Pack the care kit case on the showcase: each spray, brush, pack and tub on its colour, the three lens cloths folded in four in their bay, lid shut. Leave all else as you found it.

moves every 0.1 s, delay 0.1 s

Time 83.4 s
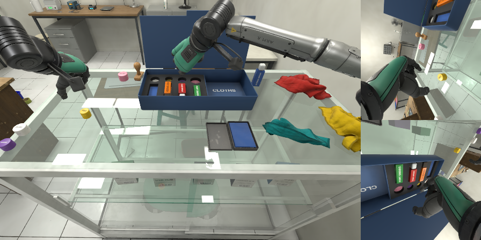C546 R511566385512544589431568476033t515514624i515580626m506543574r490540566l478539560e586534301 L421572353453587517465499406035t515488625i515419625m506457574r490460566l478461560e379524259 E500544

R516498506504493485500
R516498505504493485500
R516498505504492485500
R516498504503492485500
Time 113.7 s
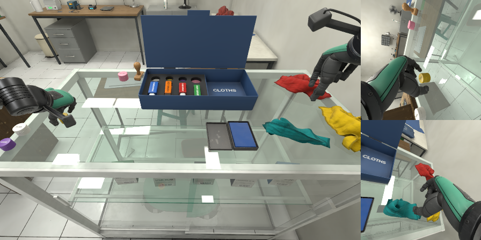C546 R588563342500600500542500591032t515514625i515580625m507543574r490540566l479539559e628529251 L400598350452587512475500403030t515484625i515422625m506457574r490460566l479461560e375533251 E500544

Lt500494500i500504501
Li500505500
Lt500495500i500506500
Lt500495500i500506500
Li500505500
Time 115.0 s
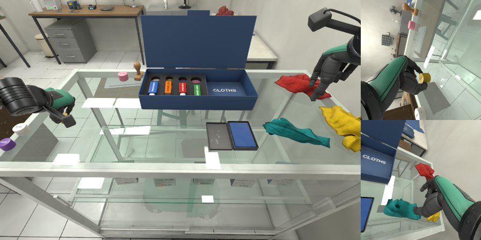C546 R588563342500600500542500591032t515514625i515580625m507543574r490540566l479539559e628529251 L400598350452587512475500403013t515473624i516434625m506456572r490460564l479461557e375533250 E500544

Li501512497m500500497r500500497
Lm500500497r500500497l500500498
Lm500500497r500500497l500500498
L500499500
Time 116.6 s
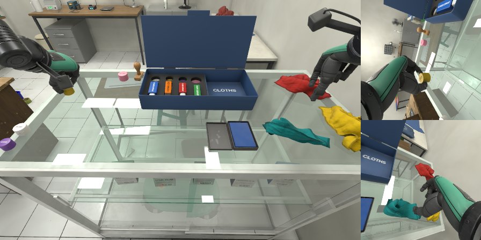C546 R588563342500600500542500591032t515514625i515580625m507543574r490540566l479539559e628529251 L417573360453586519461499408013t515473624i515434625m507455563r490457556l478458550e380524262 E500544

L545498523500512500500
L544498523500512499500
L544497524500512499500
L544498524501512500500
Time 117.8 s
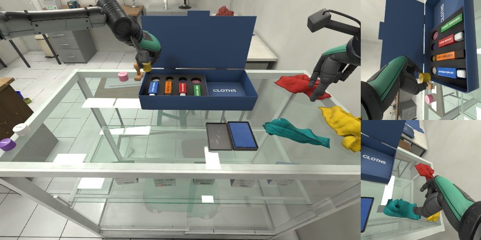C546 R588563342500600500542500591032t515514625i515580625m507543574r490540566l479539559e628529251 L477570393470586540419499441013t515473624i515434625m507455563r490457556l478458550e417519297 E500544

L534511521500509499500
L523521517500507499500
L511527512
L503527507501501500500
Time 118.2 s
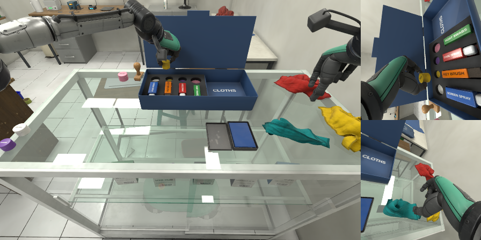C546 R588563342500600500542500591032t515514625i515580625m507543574r490540566l479539559e628529251 L488576400474587542414499449013t515473624i515434625m507455563r490457556l478458550e429527303 E500544

L499521504
L499515502
L500508501
L500502500
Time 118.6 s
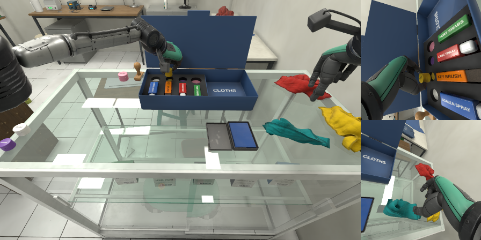C546 R588563342500600500542500591032t515514625i515580625m507543574r490540566l479539559e628529251 L488585402474587543414499449013t515473624i515434625m507455563r490457556l478458550e430531304 E500544

hold
hold
L500501501
L500502501500500499500
L500503502500500498500
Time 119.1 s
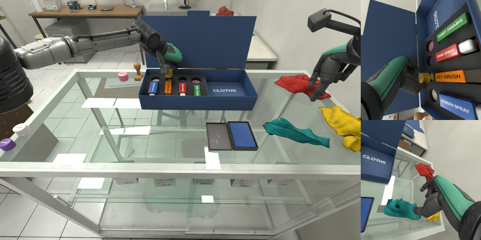C546 R588563342500600500542500591032t515514625i515580625m507543574r490540566l479539559e628529251 L488585402475587543414500449013t515473624i515434625m507455563r490457556l478458550e430531304 E500544

L500504503
L500505503501500498500e502500501
L500505502e500501500
L499505501e500502500
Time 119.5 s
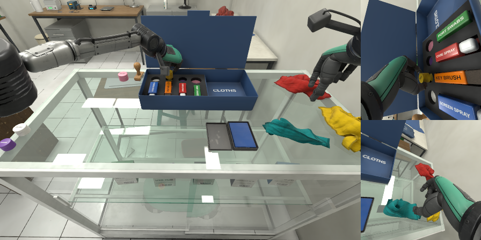C546 R588563342500600500542500591032t515514625i515580625m507543574r490540566l479539559e628529251 L488587404477587544414502449013t515473624i515434625m507455563r490457556l478458550e431532304 E500544

L500506500
L500505500
L500506499
L500505500
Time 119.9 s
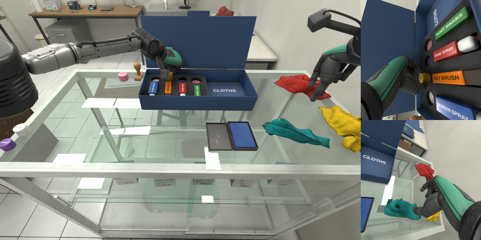C546 R588563342500600500542500591032t515514625i515580625m507543574r490540566l479539559e628529251 L488590404477587544414502449013t515473624i515434625m507455563r490457556l478458550e431533304 E500544

L500503500
hold
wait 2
Lt500494499i501507499
Lt499500500i500501500
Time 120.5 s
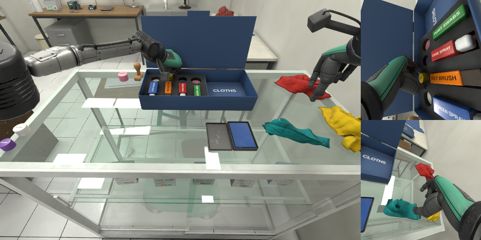C546 R588563342500600500542500591032t515514625i515580625m507543574r490540566l479539559e628529251 L488591404477587544414502449013t514473624i515433626m507455563r490457556l478458550e431534304 E500544

Lt500501500i500499500
Lt500501500i500498500
Lt500502500i500498500
Lt500503500i500498500
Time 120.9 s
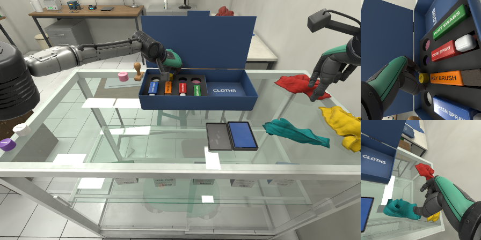C546 R588563342500600500542500591032t515514625i515580625m507543574r490540566l479539559e628529251 L488591404477587544414502449016t514475624i515431626m507455563r490457556l478458550e431534304 E500544

Lt500504500i500496500m500501504r500502504l500502503
Lt501503500m500500506r500501504l500501503
Lt501502500m500500506r500502507l501502506
Lm500500506l501501503
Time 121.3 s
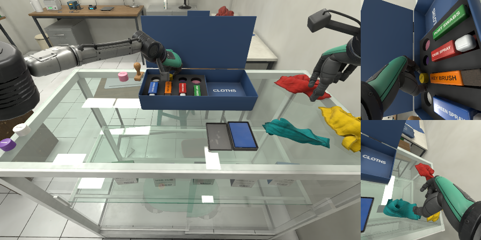C546 R588563342500600500542500591032t515514625i515580625m507543574r490540566l479539559e628529251 L488591404477587544414502449022t515478624i515427626m507456568r490459560l478460554e431534304 E500544

Lm500501505r500500504
Lr500500502l500500502
Lm500500502r500500502l500500503
Ll500500502
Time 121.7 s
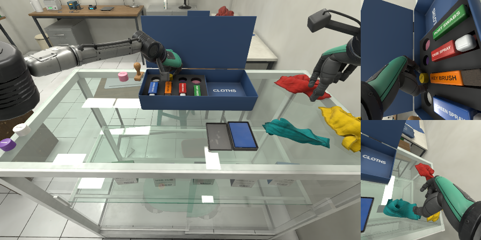C546 R588563342500600500542500591032t515514625i515580625m507543574r490540566l479539559e628529251 L488591404477587544414502449022t515479624i515427626m507457573r490459564l479461557e431534304 E500544

Lr500500502l500500502
hold
hold
L500497499
L500492499
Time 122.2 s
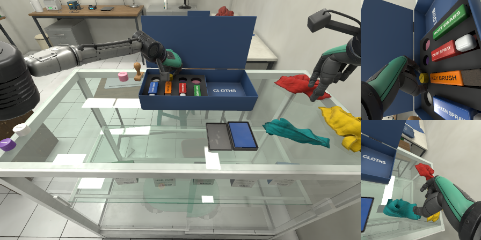C546 R588563342500600500542500591032t515514625i515580625m507543574r490540566l479539559e628529251 L488590403477587544414502449022t515479624i515427626m507457574r490459566l478461559e431533304 E500544

L499487498
L500484497
L500485497
L500489498
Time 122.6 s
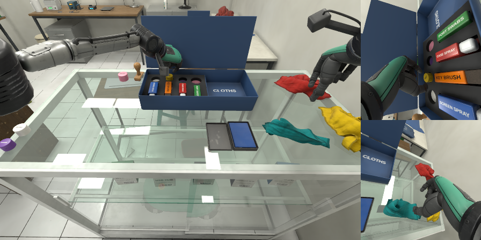C546 R588563342500600500542500591032t515514625i515580625m507543574r490540566l479539559e628529251 L488585403477587544414503449022t515479624i515427626m507457574r490459566l478461559e429531303 E500544

hold
L500498500
hold
hold
L499495497t500502500i500499499
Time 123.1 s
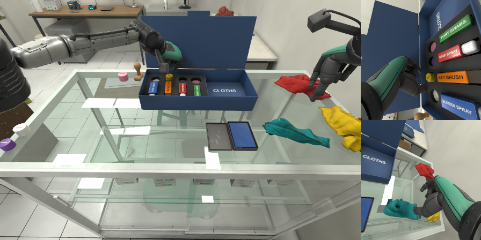C546 R588563342500600500542500591032t515514625i515580625m507543574r490540566l479539559e628529251 L488583403477587544414502449022t515479624i515427626m507457574r490459566l478461559e429530303 E500544

L498490494t500507500i500494499
L496484490i500494500
L494480486
Re500501500 L488477482e479482491
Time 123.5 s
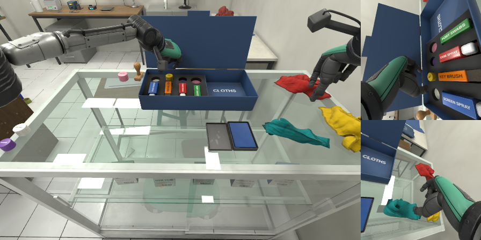C546 R588563342500600500542500591032t515514625i515580625m507543574r490540566l479539559e628529251 L487579400477587544414503449031t515485624i515421625m507456574r490459566l478461559e424527302 E500544

L481479478499499500500
R500500499 L470487475
L462496473499498500500
L457502473
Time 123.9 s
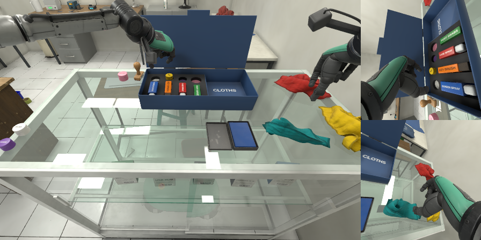C546 R588563342499600500542500591032t515514625i515580625m507543574r490540566l479539559e628529251 L475571389476587543415502448032t515486624i515421626m507456574r490459566l478461559e410521294 E500544

L457503473499498501500
L457503474499498501500e464500471
L457503474e466502469
L457503473499498500500e467504466
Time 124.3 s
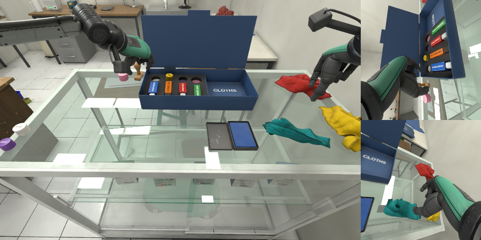C546 R588563342500600500542500591032t515514625i515580625m507543574r490540566l479539559e628529251 L460572379475587543416502446032t515486624i515421626m507456574r490459566l478461559e394522282 E500544

L457504473e470507465
L457503474500498501500e472509463
L457504474499498501500e475510462
L457503474499498500500e478510461
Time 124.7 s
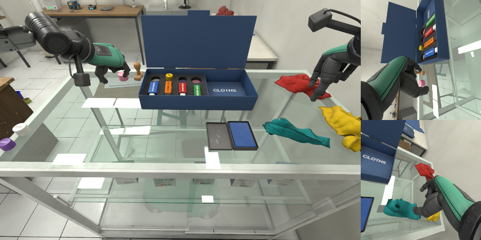C546 R588563342499600500542500591032t515514625i515580625m507543574r490540566l479539559e628529251 L442573367473587542417502444032t515486624i515421626m507456574r490459566l478461559e382525266 E500544

L457504473499498500500
L457503473500498501500
L458503474499498501500
L458502474499498500500
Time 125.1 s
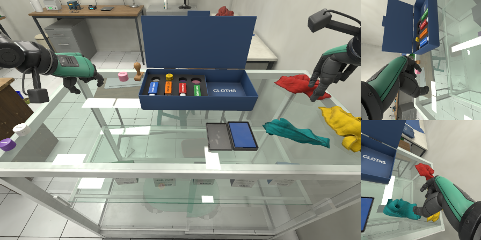C546 R588563342500600500542500591032t515514625i515580625m507543574r490540566l479539559e628529251 L424575356472587541419501442032t515486624i515421626m507456574r490459566l478461559e375531249 E500544

L458503474499498500500
L458503474
L458503474500498501500
L458503474500498501500e502516465
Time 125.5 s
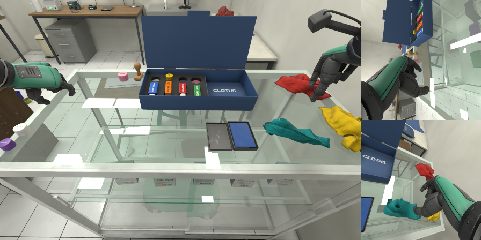C546 R588563342500600500542500591032t515514625i515580625m507543574r490540566l479539559e628529251 L406576344471587540420501440032t515486624i515421626m507456574r490459566l478461559e373537231 E500544

L458503474499498500500
L458502475499498500500
L457502474
L458503474500498501500
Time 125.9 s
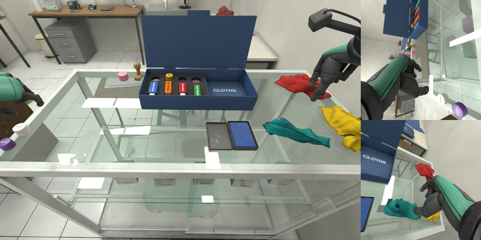C546 R588563342500600500542500591032t515514625i515580625m507543574r490540566l479539559e628529251 L388577333469587539422500438032t515486624i515421626m507456574r490459566l478461559e375543217 E500544

L459506475e507511477
L468515481500498500500e506509484
L478524487e505507488
L488527494e503504494
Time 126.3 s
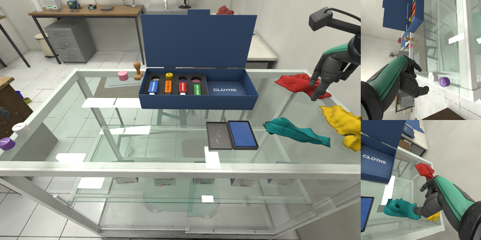C546 R588562342500600500542500591032t515514625i515580625m507543574r490540566l479539559e628528251 L373581323468587539423500436032t515486624i515421626m507456574r490459566l478461559e378546209 E500544

L496527497e502503496
L500522499
L500515500
L500508500
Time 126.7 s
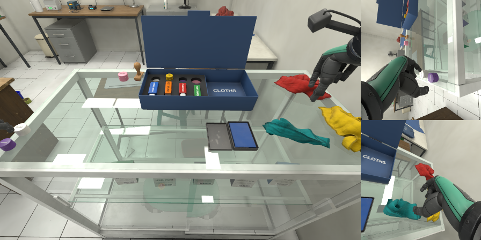C546 R588563342500600500542500591032t515514625i515580625m507543574r490540566l479539559e628529251 L371593322468587538424500436032t515486624i515421626m507456574r490459566l478461559e378547208 E500544

hold
L501500500
hold
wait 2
L500502500
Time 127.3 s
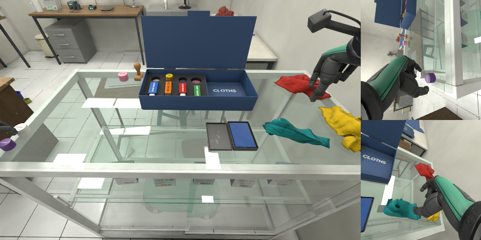C546 R588563342500600500542500591032t515514625i515580625m507543574r490540566l479539559e628529251 L371594322468587538424500436032t515486624i515421626m507456574r490459566l478461559e378547208 E500544

L499505500
L499509499
L500511499500499500500
L500510499
